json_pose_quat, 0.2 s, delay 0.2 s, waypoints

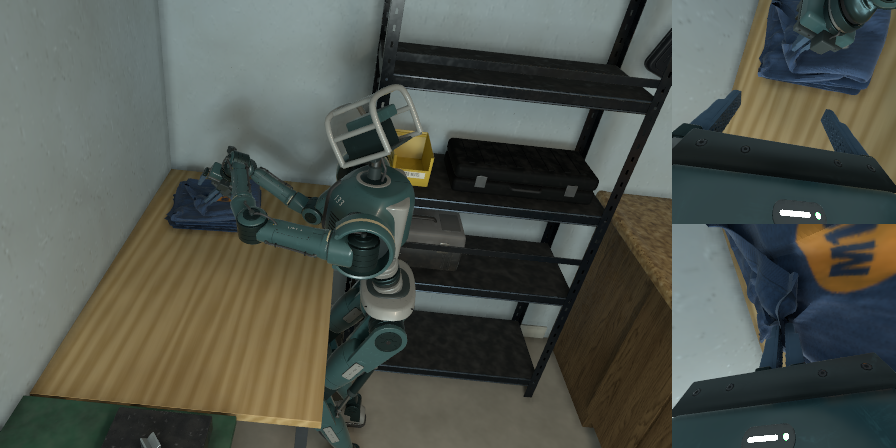R 617 -375 887, 69 12 -71, -70 -13 -70, 6. L 543 -213 1043, 45 -44 -78, -89 -13 -44, 110. Base. Camera 136 1404 2025, -1 -83 -55, -99 -5 9
{"right": {"position": [0.617, -0.375, 0.887], "rotation": [0.292, -0.710, 0.592, -0.245], "gripper": 0.006}, "left": {"position": [0.543, -0.213, 1.043], "rotation": [0.002, -0.675, 0.659, -0.332], "gripper": 0.110}, "base": [0.000, 0.000, 0.000]}

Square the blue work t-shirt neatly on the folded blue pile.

{"right": {"position": [0.616, -0.376, 0.885], "rotation": [0.292, -0.709, 0.592, -0.246], "gripper": 0.003}, "left": {"position": [0.543, -0.212, 1.044], "rotation": [0.002, -0.674, 0.659, -0.334]}}
